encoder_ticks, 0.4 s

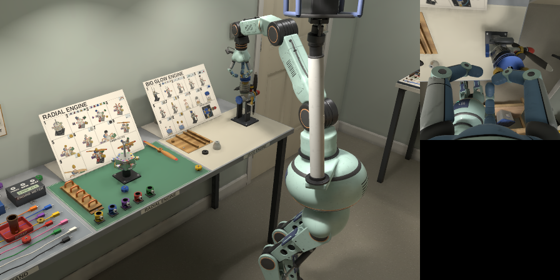R joints 37 31 70 1 71 100, 460 -356 1068, -1 -7 -100, -72 -69 6, 20, tips 0 -22 133, 6 8 125, -19 11 132. Torso joints 268. Base. Camera -356 1651 1871, 39 -79 -48, -89 -45 2
2466,2401,2843,2063,2851,3182,20,0,-22,133,6,8,125,-19,11,132,268,0,0,2048

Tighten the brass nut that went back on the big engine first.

2474,2407,2777,2065,2910,3166,34,0,-23,133,24,12,134,-19,11,133,268,0,-1,2047
